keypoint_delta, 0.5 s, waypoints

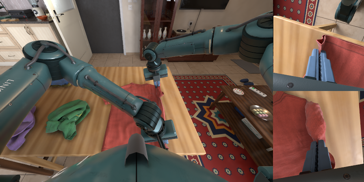R 118 382 425, 26 96 8, 97 -26 0, 2. L 113 427 144, 40 92 1, -92 40 0, 3. Base. Head 0 45. Camera 1281, 0 71 71, 100 0 0

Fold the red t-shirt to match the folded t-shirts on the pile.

R442506496524493507515492507 L463508500539483500528482500 B500500500
